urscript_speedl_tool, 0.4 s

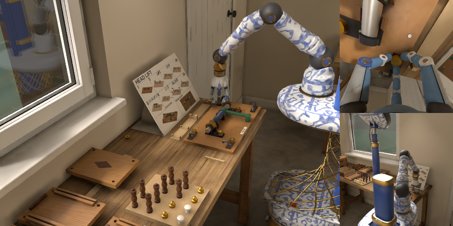R 222 851 1689, 0 100 -1, -79 0 61, 25, tips 0 -20 146, 19 9 146, -18 11 146. Base. Camera 893, -2 47 88, 100 5 0

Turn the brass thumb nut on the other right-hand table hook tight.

speedl(in_tool([-0.002, 0.003, -0.007, -0.01, 0.00, -1.85]), a=5)
rq_move(203)
set_thumb([0.000, -0.005, 0.000])
set_index([0.002, 0.003, 0.000])
set_middle([-0.004, 0.000, 0.000])
set_base([0.000, 0.000, 0.000])
